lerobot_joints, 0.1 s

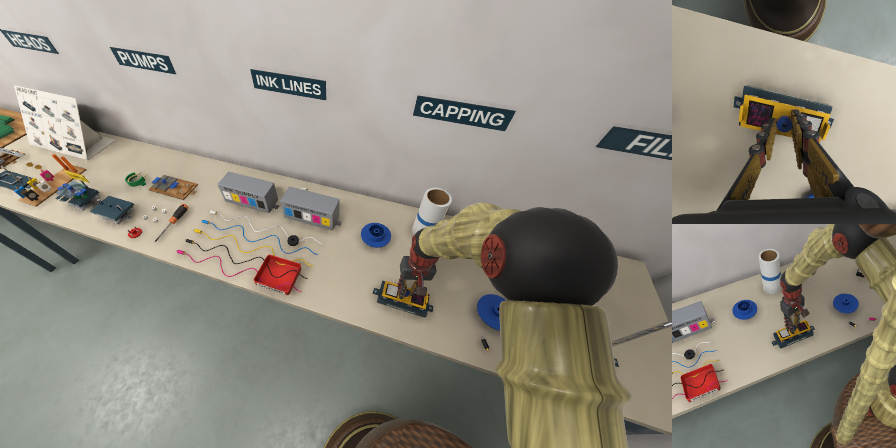R joints -26 17 38 93 0 32 -2, 503 234 76, -1 0 -100, -47 88 0, 23. Torso joints 249. Base. Camera 42 234 934, 53 32 -78, 52 -86 0
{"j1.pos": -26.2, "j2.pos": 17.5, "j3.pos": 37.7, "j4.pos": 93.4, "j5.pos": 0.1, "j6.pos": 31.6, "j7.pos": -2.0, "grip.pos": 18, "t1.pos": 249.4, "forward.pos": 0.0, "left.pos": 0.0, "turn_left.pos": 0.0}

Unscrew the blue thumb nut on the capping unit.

{"j1.pos": -26.3, "j2.pos": 17.2, "j3.pos": 37.9, "j4.pos": 93.7, "j5.pos": -0.1, "j6.pos": 31.1, "j7.pos": -17.8, "grip.pos": 15, "t1.pos": 249.3, "forward.pos": 0.1, "left.pos": 0.0, "turn_left.pos": 0.0}
